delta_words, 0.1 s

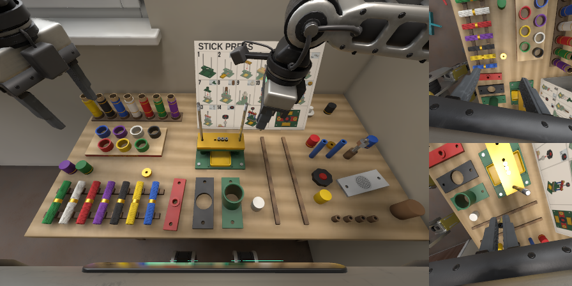R 110 302 273, -8 100 1, 20 0 98, 9. L -261 226 239, 0 100 0, 34 0 94, 69. Base. Head 0 55. Camera 536, 0 82 57, 100 0 0

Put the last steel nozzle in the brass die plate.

R left 47 away 24 tipaway 1 cw 2 close 9 L right 0
